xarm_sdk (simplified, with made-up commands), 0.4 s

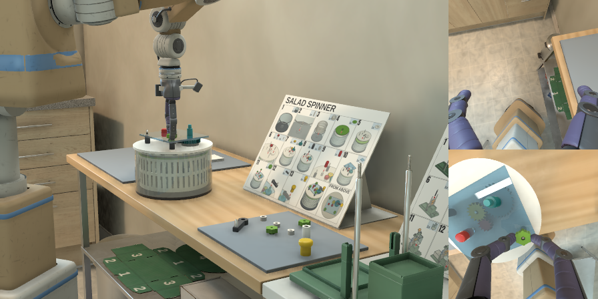R 364 -282 181, -1 0 -100, -82 -57 0, 22, tips 0 -19 147, 0 20 147. L 419 272 251, 34 31 -89, 67 -74 0, 126, tips 0 95 133, 0 -94 134. Base. Camera -1197 -1069 500, 91 37 -21, 37 -93 -1
right.set_servo_cartesian([363.9, -281.6, 180.8, 179.7, 0.3, -55.6])
right.set_gripper_position(151)
right.move_thumb(0.0, -19.3, 146.7)
right.move_index(0.0, 19.6, 147.4)
left.set_servo_cartesian([419.4, 272.4, 250.9, 179.9, -27.1, 42.2])
left.set_gripper_position(850)
left.move_thumb(0.0, 94.9, 132.6)
left.move_index(0.0, -93.6, 133.8)
base.move(0.0, 0.0, 0.0)

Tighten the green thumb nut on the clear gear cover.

right.set_servo_cartesian([364.3, -282.2, 180.5, 179.7, 0.4, -108.6])
right.set_gripper_position(20)
right.move_thumb(0.0, -1.9, 139.3)
right.move_index(0.0, -3.1, 136.9)
left.set_servo_cartesian([419.4, 272.3, 250.9, 179.9, -27.1, 42.2])
left.move_index(0.0, -94.6, 133.1)
